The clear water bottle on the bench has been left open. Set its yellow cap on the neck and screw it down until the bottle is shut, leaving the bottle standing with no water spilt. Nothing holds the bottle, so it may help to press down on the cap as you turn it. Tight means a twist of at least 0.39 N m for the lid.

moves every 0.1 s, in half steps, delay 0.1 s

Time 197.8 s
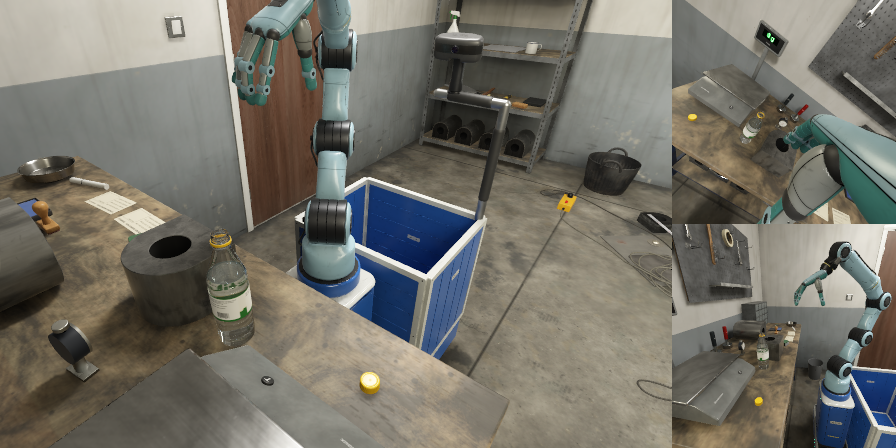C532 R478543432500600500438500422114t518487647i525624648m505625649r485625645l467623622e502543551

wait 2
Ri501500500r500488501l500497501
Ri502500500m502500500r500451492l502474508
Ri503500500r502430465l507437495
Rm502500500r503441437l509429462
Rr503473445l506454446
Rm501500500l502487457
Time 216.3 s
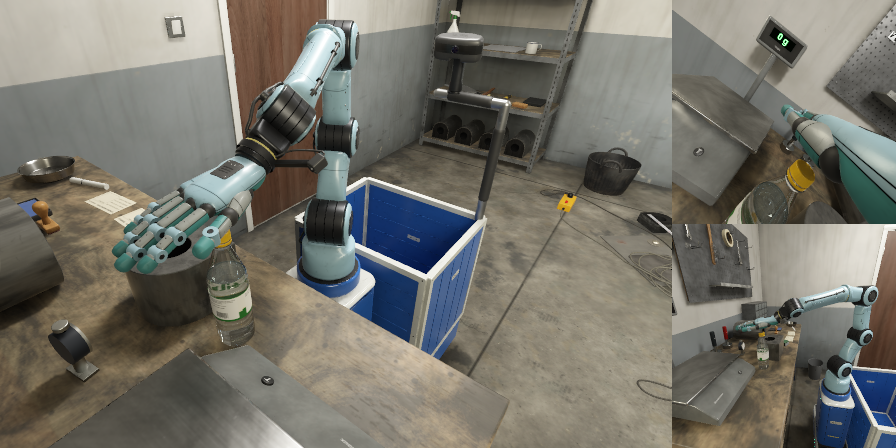C532 R456592363478593470445463425035t566624588i532671615m505683621r479673615l453646601e501535512

R498538492484498511500
R499532494
R499530497
R497528498497500501500
R497524498496500502500
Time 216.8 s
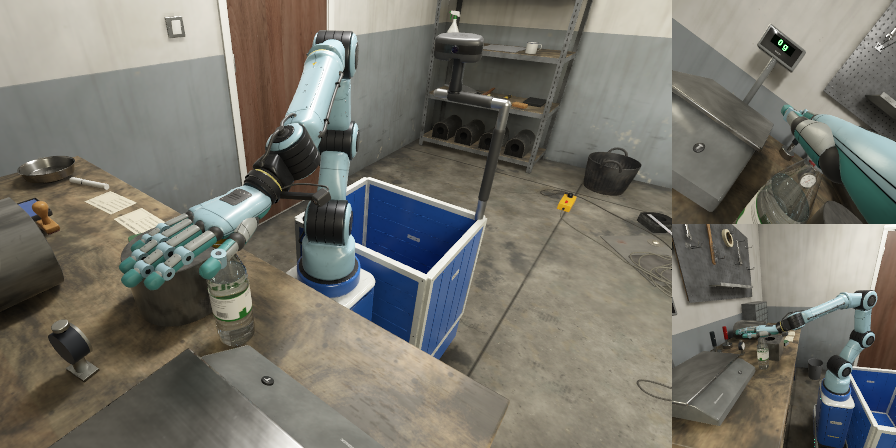C532 R455600361473588461449453428036t566624588i532671615m505683621r479673616l453646601e501541513

R498528496496500502500
R496536495496500502500
R496542495
R496546495496502502500
R494550494496502502500
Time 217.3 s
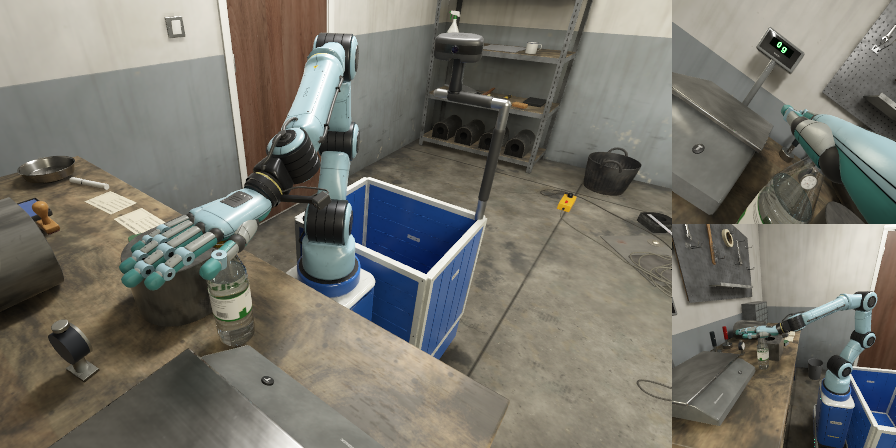C532 R455601361472587459449450429036t566624588i532671615m505683621r479673616l453646601e501542513

R493552496496506502500
R490552496498514503500e492522483
R487554499498526503500e486520473
R484554499498536503500
R483554501497542505500
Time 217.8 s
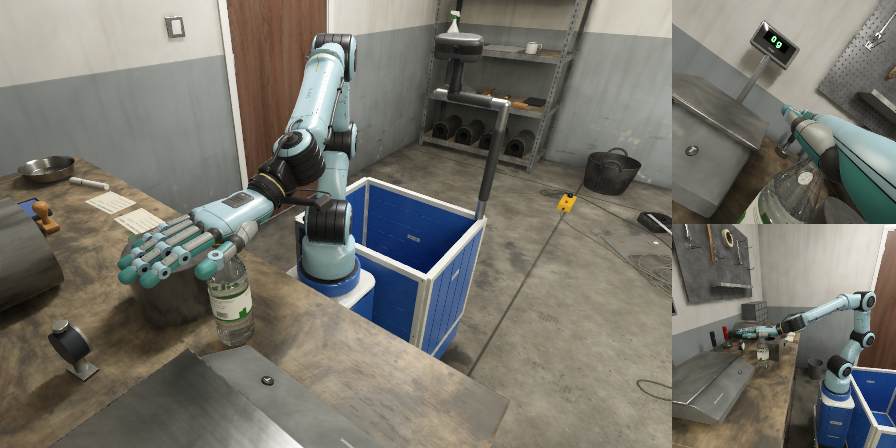C532 R454601361469587462443450435036t566624588i532671615m505683621r479673616l453646601e500542512

R483554501497544505500
R483554501497544505500
R483554504499544506500
R482554505499544506500
R484554507500546507500
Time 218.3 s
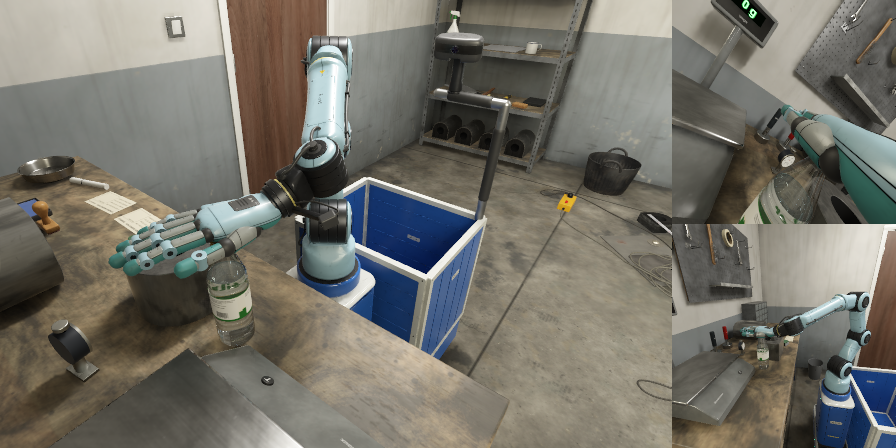C532 R452601363458587473425450456036t566624588i532671615m505683621r479673616l453646601e497543503

R484554507500546507500
R484554507500546507500
R485554509500546507500
R486554510500546507500
R488554511499546509500
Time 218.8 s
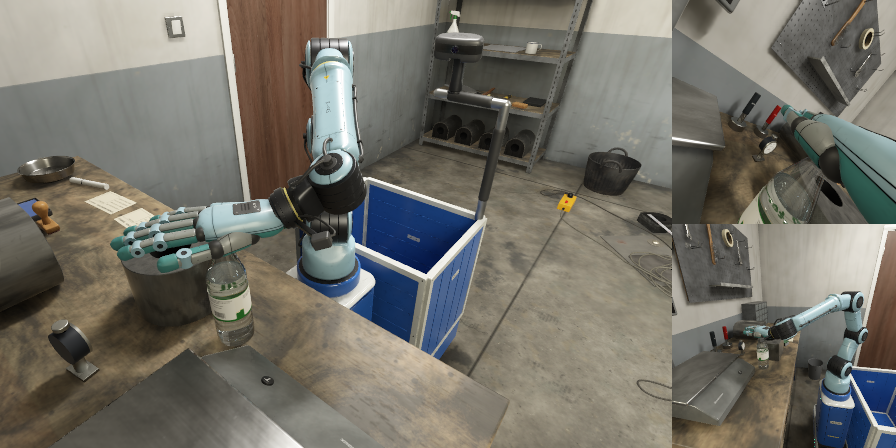C532 R450601365452587489415451481036t566624588i532671615m505683621r479673616l453646601e497542489

R490554512501546510500
R490554512501546510500
R491554514504546509500
R493554512504542509500
R494554510505536510500
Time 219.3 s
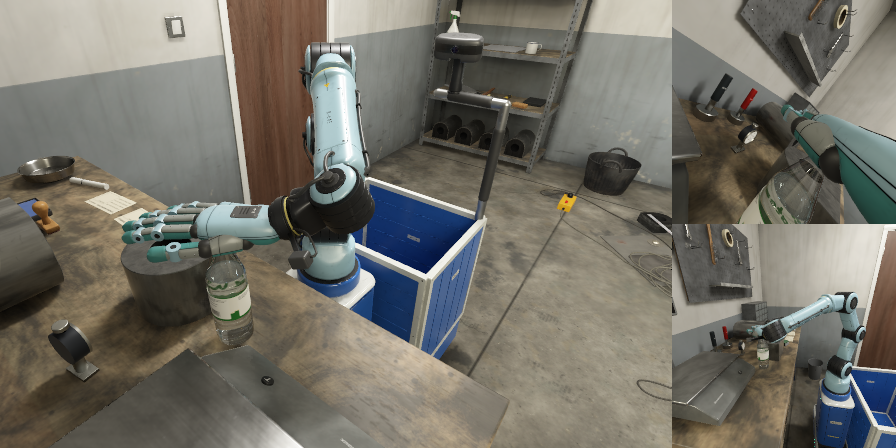C532 R449601369451587504413451509036t566624588i532671615m505683621r479673616l453646601e498543475

R493554507504526512500
hold
hold
hold
R497544501505504508500
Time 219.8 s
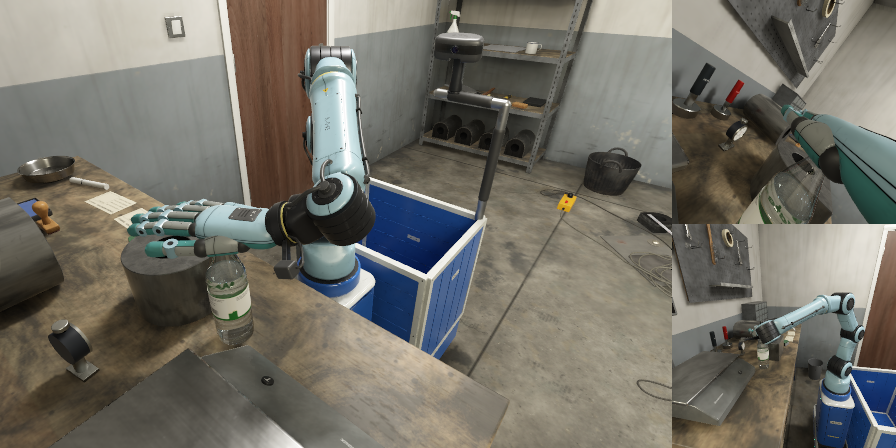C532 R448601370452587510415451519036t566624588i532671615m505683621r479673616l453646601e498544469

R499534502504504505500
R501526503502504504500
R502516501501504503500
R502510501502504501500
R502504501
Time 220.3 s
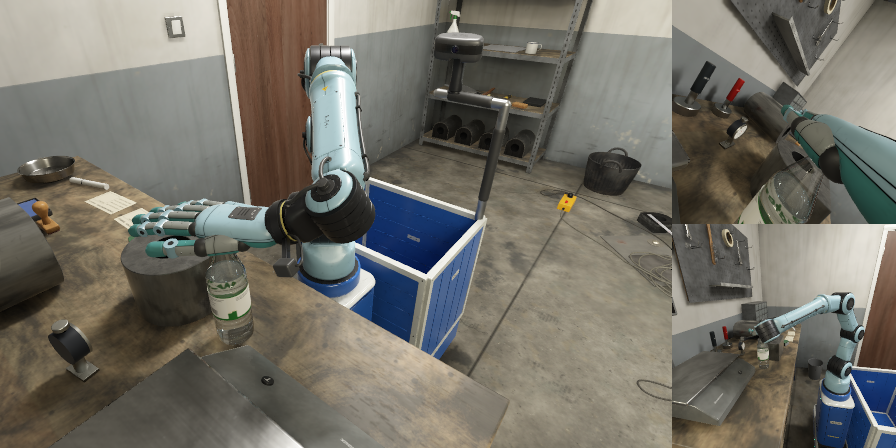C532 R449601370454588510414453520036t566624588i532671615m505683621r479673616l453646601e498544469

R502498501502502501500
R502490501
R502480501
R502468501
R502454504500500500500
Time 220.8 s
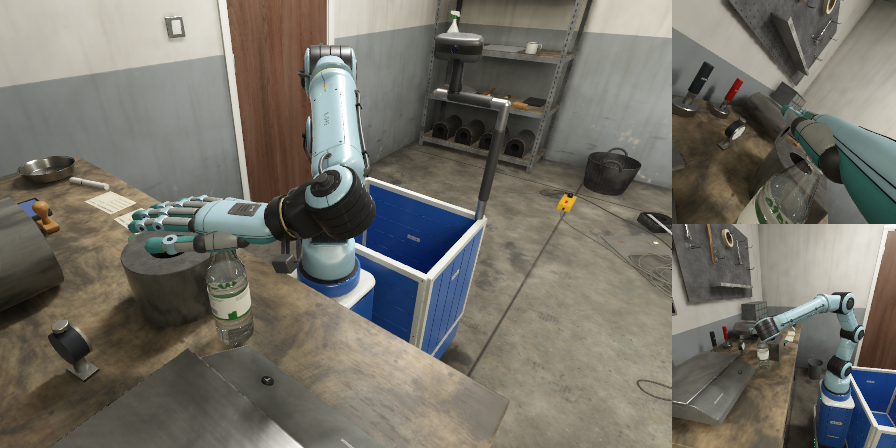C532 R449598370454588511414453521036t566624588i532671615m505683621r479673616l453646601e498543469

R503442507
R507430516
R509426527
R514424542
R515430552
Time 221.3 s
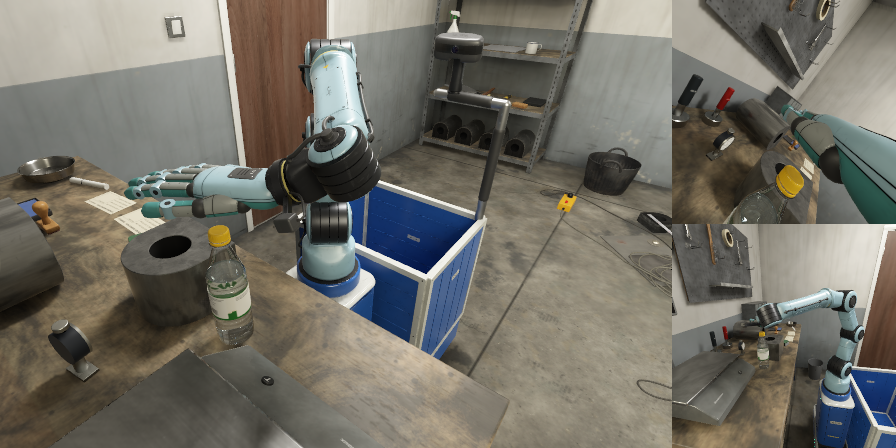C532 R451585373454588511414453521036t566624588i532671615m505683621r479673616l453646601e498541472

R518440558
R516454557
R514468549
R511480535
R506488520
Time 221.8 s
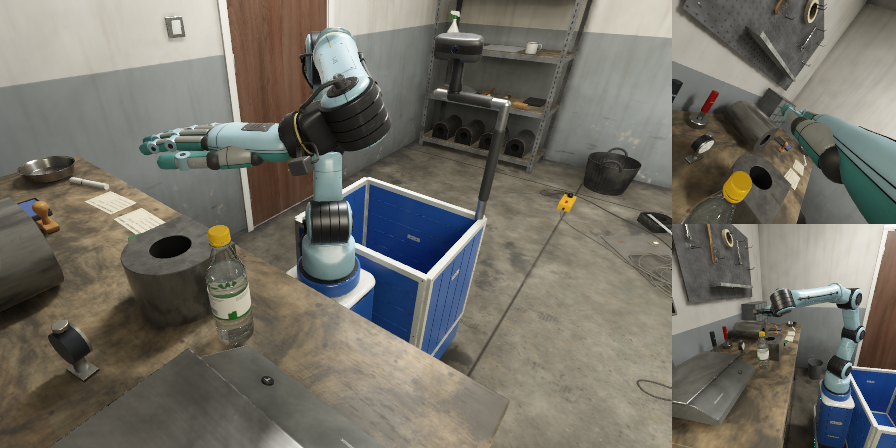C532 R454574385454588510414453521036t566624588i532671615m505683621r479673616l453646601e497538484

hold
R501498503
hold
hold
hold
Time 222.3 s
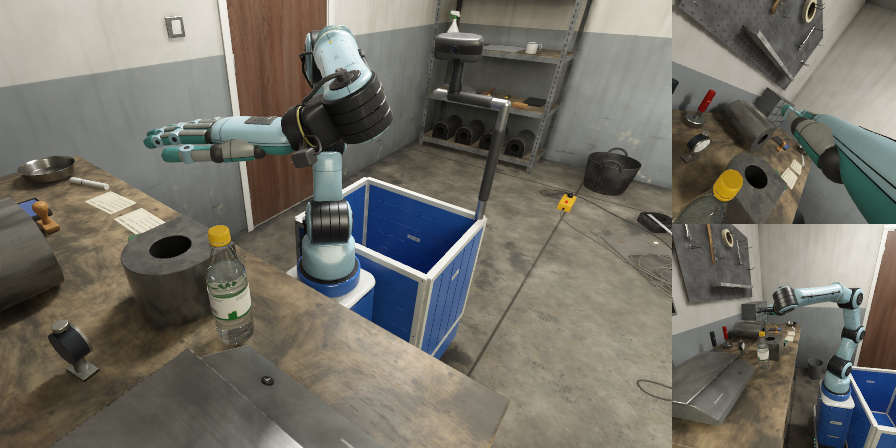C532 R455572387454588511414453521036t566624588i532671615m505683621r479673616l453646601e497538487

hold
hold
hold
hold
hold
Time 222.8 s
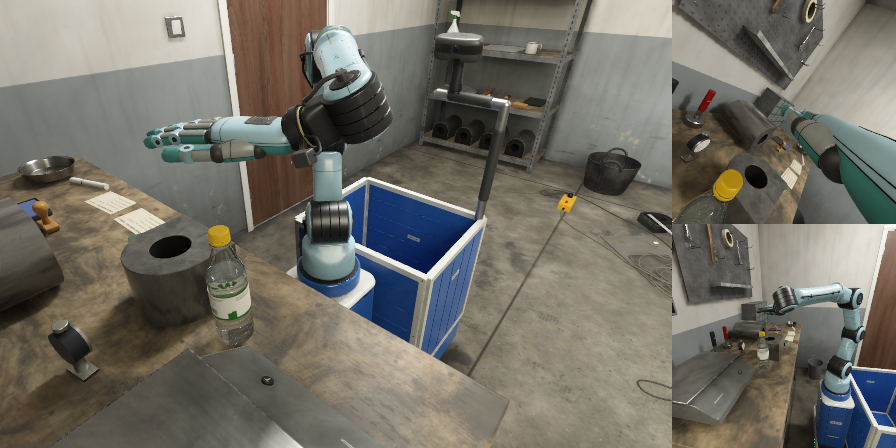C532 R455573387454588511414453521036t566624588i532671615m505683621r479673616l453646601e497538487

done
